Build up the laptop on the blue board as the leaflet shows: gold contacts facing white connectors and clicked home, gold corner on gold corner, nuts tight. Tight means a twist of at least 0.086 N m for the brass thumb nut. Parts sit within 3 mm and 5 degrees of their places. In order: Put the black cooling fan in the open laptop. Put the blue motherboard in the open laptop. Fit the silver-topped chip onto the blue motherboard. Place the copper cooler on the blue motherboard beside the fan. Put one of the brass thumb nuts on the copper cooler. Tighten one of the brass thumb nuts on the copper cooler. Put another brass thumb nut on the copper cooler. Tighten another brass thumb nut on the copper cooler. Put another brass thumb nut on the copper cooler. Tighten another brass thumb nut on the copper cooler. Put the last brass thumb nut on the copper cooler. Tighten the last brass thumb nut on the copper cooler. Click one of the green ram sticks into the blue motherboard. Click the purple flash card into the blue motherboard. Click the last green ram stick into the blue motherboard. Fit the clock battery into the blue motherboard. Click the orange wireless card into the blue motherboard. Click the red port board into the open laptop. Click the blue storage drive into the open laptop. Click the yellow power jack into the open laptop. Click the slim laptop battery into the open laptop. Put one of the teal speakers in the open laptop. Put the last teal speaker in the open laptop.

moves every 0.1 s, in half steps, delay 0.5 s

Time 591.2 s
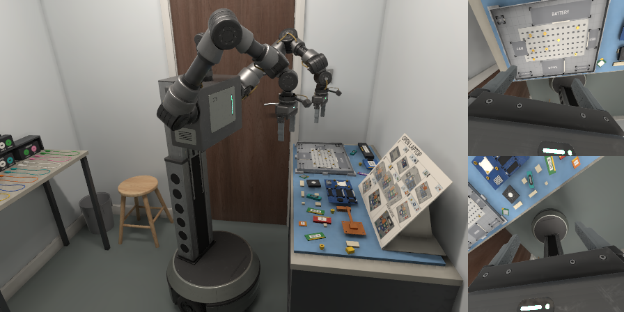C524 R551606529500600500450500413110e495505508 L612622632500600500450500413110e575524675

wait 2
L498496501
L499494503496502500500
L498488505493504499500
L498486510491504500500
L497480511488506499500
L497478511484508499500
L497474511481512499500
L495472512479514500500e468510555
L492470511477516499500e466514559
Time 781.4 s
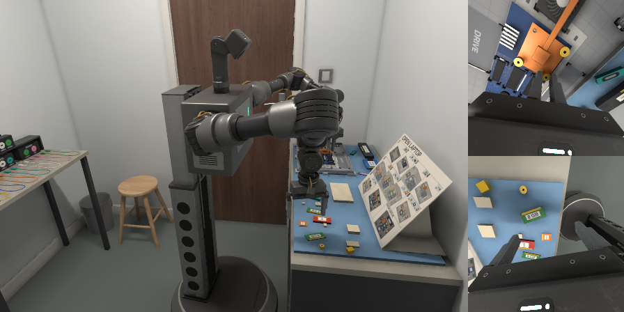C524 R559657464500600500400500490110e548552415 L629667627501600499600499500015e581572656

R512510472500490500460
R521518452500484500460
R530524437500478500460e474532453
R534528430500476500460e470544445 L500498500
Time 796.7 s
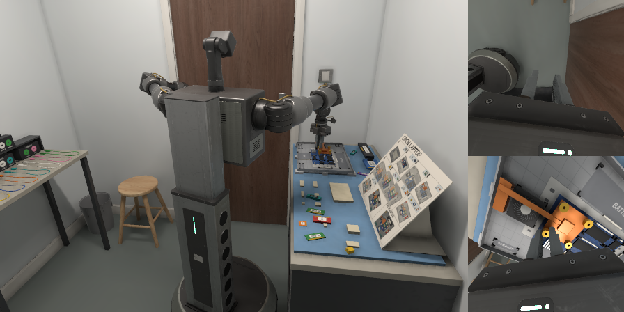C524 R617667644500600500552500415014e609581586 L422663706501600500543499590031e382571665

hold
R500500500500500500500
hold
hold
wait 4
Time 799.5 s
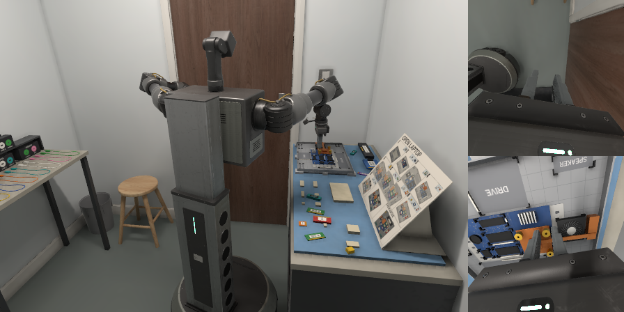C524 R617667643500600500490500600022e607573587 L422663706501600500543499590031e382571665

R500500500500382500500
R500500500500384500500e500498500
R499500498500384500500e500500500
R501500497502382499500e504500495
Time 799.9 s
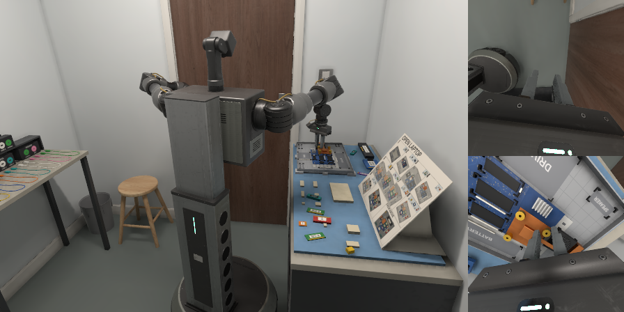C524 R617667643500600500422500563022e607573587 L422663706501600500543499590031e382571665

R500500500500382500500e500498500
R500500500500382500500e502502499
R500500500500382500500
R500500500500384500500e498494501
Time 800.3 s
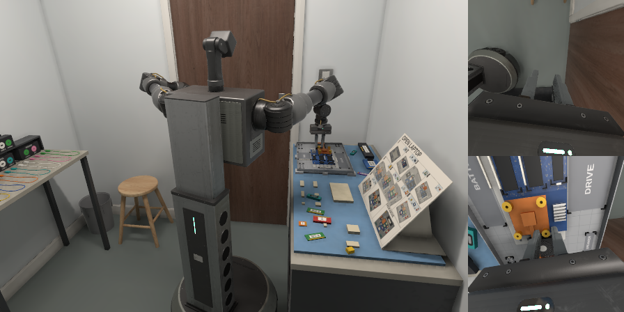C524 R617667643500600500401500487022e607573587 L422663706501600500543499590031e382571665

R500498500500392500500
R500500500500428500500
R500498500500468500500
hold
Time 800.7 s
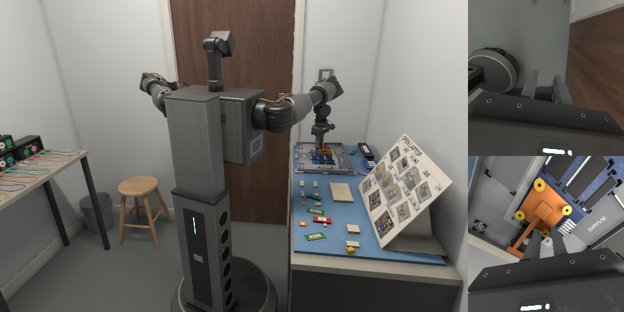C524 R617667643500600500433500426022e607573587 L422663706501600500543499590031e382571665

hold
hold
R500500500500544500489
R500500500500590500500
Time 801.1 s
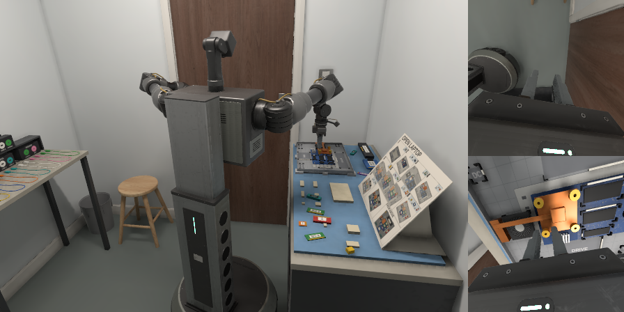C524 R617667643500600500488500401022e607571587 L422663706501600500543499590031e382571665

R502500499500616500500
R502500499500616500500
R502500499500616500500
R501500497500616500495
R501500497500618500500
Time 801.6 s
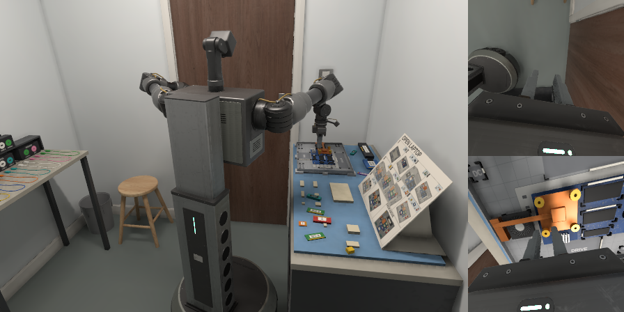C524 R617667644500600500480500402019e607572587 L422663706501600500543499590031e382571665

R501500497500616500500e505510497
R501500497500616500500e502502499
R501500497500616500500e500494500
R499500498500616500500
